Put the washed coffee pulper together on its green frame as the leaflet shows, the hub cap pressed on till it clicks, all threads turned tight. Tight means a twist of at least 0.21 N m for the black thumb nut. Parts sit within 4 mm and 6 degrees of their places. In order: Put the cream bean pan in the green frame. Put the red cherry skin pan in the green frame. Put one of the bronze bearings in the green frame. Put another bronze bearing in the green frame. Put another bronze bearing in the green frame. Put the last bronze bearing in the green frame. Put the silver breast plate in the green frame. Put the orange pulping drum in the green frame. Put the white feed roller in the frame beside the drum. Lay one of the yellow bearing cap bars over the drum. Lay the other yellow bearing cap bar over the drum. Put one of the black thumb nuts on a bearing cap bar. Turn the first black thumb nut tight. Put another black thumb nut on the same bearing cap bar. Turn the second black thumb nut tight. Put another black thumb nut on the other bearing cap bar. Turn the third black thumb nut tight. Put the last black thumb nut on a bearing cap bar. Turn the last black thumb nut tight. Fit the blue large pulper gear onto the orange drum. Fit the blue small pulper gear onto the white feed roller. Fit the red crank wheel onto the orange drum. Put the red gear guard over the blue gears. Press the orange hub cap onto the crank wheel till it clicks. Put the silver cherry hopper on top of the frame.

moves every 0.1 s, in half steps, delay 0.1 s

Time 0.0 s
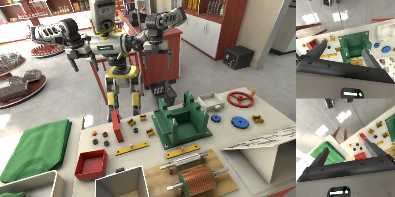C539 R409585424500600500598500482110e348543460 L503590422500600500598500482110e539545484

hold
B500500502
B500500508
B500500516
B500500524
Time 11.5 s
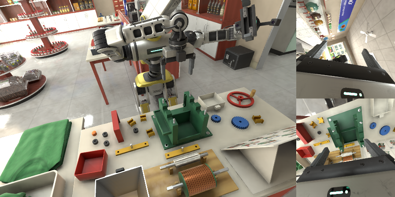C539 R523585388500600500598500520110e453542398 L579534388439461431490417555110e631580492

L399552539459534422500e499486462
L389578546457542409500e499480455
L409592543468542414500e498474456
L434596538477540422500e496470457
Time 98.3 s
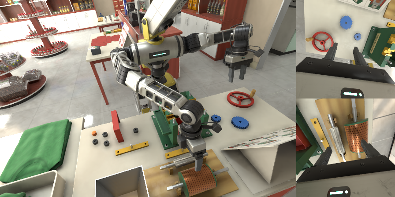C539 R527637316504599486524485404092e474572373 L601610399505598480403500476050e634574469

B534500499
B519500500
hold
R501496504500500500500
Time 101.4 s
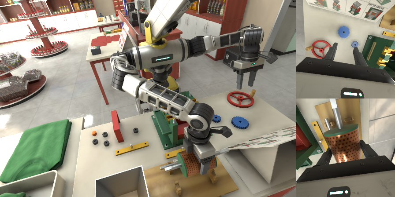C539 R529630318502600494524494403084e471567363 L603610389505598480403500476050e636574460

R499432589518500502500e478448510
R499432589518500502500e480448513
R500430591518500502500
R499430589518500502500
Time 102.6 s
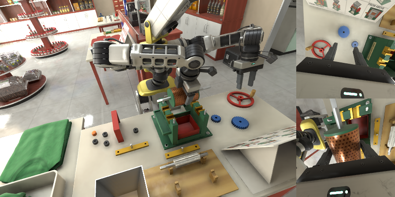C539 R528603378495594534524534409084e459545369 L603610389505598480403500476050e636574460

R496552545506500501500e501518490
R498538525e503514493
R499516510e502508496
R499502503e502502499
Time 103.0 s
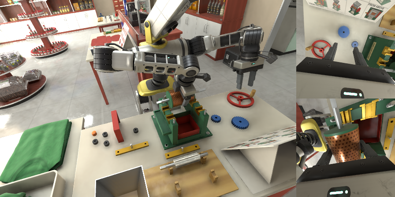C539 R527614386494593537524537410084e459549368 L603610389505598480403500476050e636574460

R501494502502500499500e500498500
hold
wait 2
R502500499
R503504498
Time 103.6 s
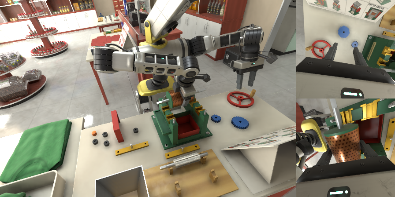C539 R527614387495593537524537410084e459549367 L603610389505598480403500476050e636574460

R503506501501500502500
R500504500
R497500499
R494498499
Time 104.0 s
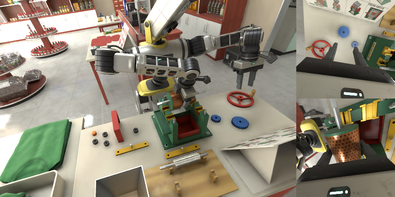C539 R528616386494592538524538411084e460550367 L603610389505598480403500476050e636574460

R497500499499500503500
R500502500501500504500
R503506501499500506500
R503510501499500506500
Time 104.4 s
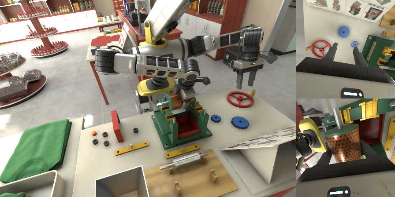C539 R527617386493592537523538410084e461551367 L603610389505598480403500476050e636574460

R503514501
R503520501
R500524500
R500526500
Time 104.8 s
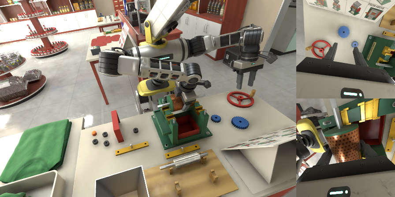C539 R528622386491593537522538410084e463552366 L603610389505598480403500476050e636574460

R500522500
R500516500
R500508500
R500504500e504498502
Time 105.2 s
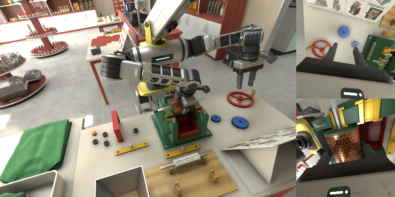C539 R528628386491593537522538410084e464555365 L603610389505598480403500476050e636574460

hold
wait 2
R500494500
hold
hold
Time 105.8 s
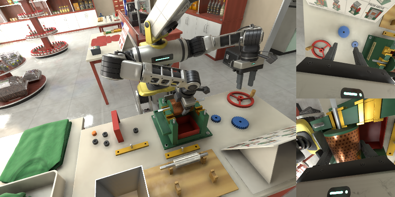C539 R528628387491593537522538410084e464555365 L603610389505598480403500476050e636574460

hold
R500500500500500500510
R500500500500500500507
hold
hold
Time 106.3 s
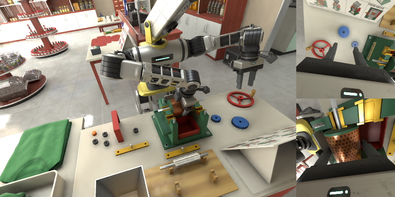C539 R528628387491593537522538410091e464555365 L603610389505598480403500476050e636574460

R501496497
R502480492
R502462482
R504448469499500498500
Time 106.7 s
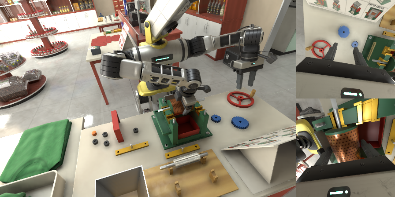C539 R528624384491593537522538410091e464554366 L603610389505598480403500476050e636574460

R504444455494500494500
R498456435488502489500
R493472416483502485500
R492480403479502483500e466490503
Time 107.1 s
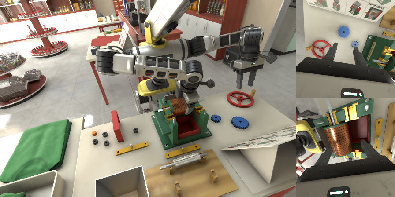C539 R528614371498596529524529407091e458551367 L603610389505598480403500476050e636574460

R490484397476502482500e466492503
R492494396475502480500e466502499
R491512398477502479500
R490534404478502481500
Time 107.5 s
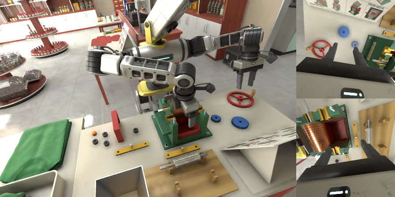C539 R526613348513598512526508404091e451551366 L603610389505598480403500476050e636574460

R492554414480502484500
R494572432484502487500
R496582446485500488500
R496586457489500490500
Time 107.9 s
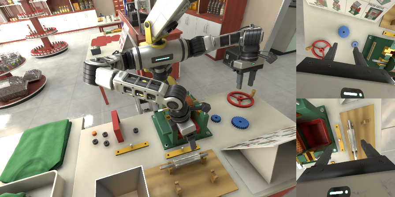C539 R524628332524597499525493403091e447561363 L603610389505598480403500476050e636574460

R497578466493502493500
R499558477494502494500
R497536485e503510498
R498516494497500499500e504500499
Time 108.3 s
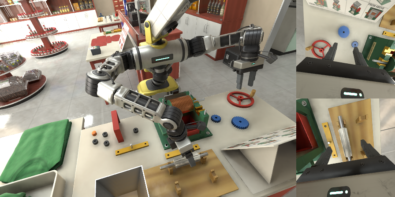C539 R524641326528596495524488404091e447568361 L603610389505598480403500476050e636574460

hold
hold
hold
R500514500500500500465
R501528502
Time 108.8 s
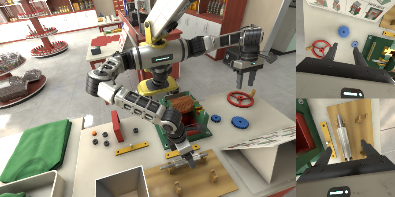C539 R524642326528596494524487404091e448568361 L603610389505598480403500476050e636574460

R501536502
R502532499
R500528500
R500522500
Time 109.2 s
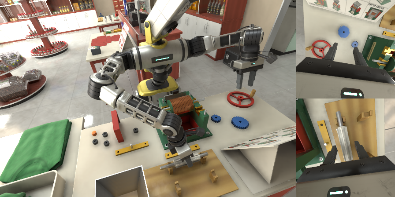C539 R524649326528596495524488404056e449572360 L603610389505598480403500476050e636574460

R500512500
hold
hold
R500500500499500498460
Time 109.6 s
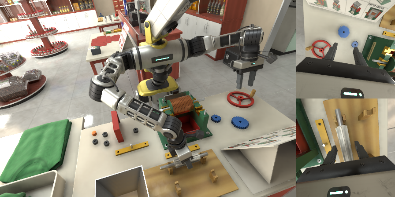C539 R524652326528596494524487404056e449573360 L603610389505598480403500476050e636574460

R500500500499500498460
R500500500500500500460
R498500501501500502469
R500498500
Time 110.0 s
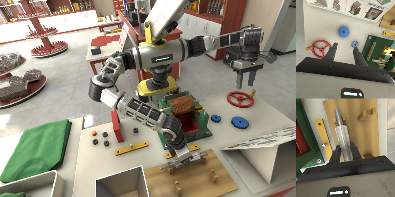C539 R524652326528596494524487404031e449573360 L603610389505598480403500476050e636574460

R500482500500500500500
R501460502
R501436509506500501500
R501426516511500502500
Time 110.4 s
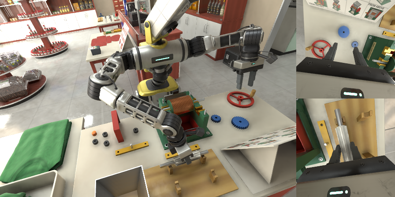C539 R524644327528596496524489404031e448569361 L603610389505598480403500476050e636574460

R504432528519500504500
R506442539527498504500
R508446545530498506500
R507444548533500507500
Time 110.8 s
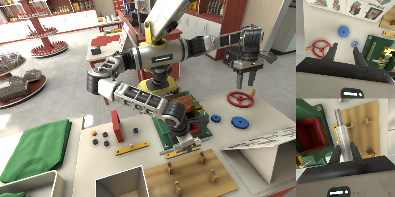C539 R525631335524596514525508403031e450565362 L603610389505598480403500476050e636574460

R507442551533500507500
R506440549533498507500
R507440548533498507500
R508442549535500506500e528486503
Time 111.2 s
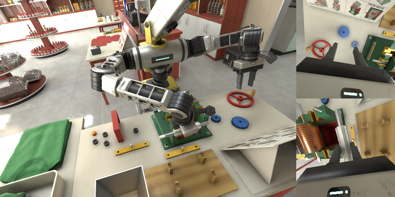C539 R526619344519592535524530408031e453564362 L603610389505598480403500476050e636574460

R507446551535500506500e525490502
R506454549533498507500
R507470548533498507500
R507486548534500509500
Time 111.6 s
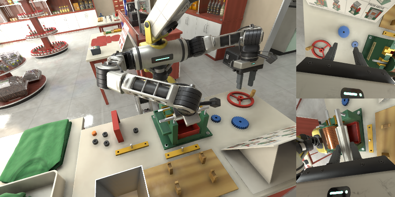C539 R528608356514579560522557421031e460563362 L603610389505598480403500476050e636574460

R507506548534500509500
R507524548535498506500
R507542543532498505500
R506552539529500505500
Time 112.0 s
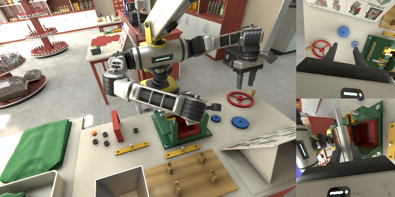C539 R530613367509561578519576438031e463572361 L603610389505598480403500476050e636574460

R504548531522500505500
R503536522515500505500
R502518511508500502500
hold
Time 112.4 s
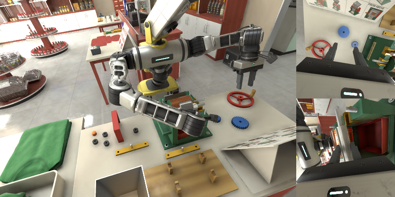C539 R530621372507552585517584448031e464579361 L603610389505598480403500476050e636574460

hold
hold
R502502499
R503506498
R503508498
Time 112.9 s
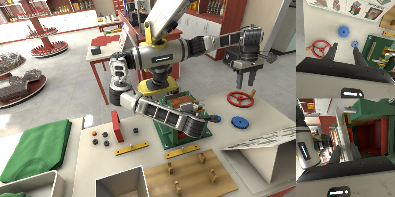C539 R531622372508551586517584448031e465580361 L603610389505598480403500476050e636574460

R502508499
R500508500
R497506499
R494502499
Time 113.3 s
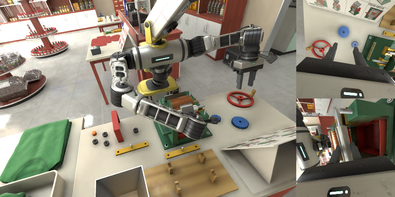C539 R531624371508551586517584448031e466582361 L603610389505598480403500476050e636574460

R497502499499500503500
R500506500499500506500
R500508500499500506500
R500510500
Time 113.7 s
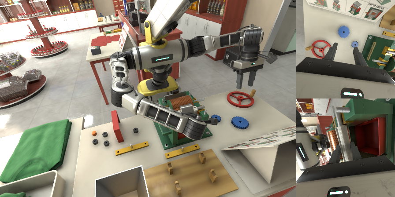C539 R530625371506552585515584447031e466582361 L603610389505598480403500476050e636574460

R503510501499500503500
R503510501
R501508502
R500504500
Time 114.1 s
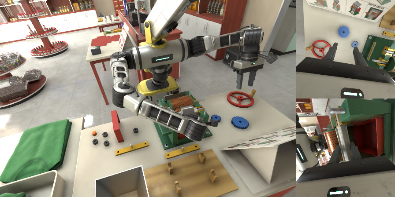C539 R531628372505553585513584447031e467583361 L603610389505598480403500476050e636574460

hold
hold
R500498500
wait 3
R500500500500500500513
hold
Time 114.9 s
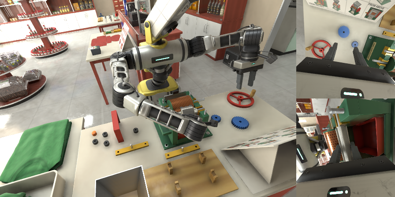C539 R531628372505553585513584447031e467583361 L603610389505598480403500476050e636574460

R501500497
R499492484
R496484469
R496482464497502502500
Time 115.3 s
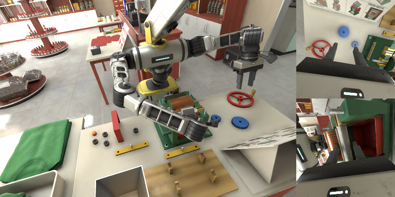C539 R530626369505553585513584447044e469583361 L603610389505598480403500476050e636574460

R497484466491504508500
R497492473484508513500
R496500479480512518500
R492504481477514520500
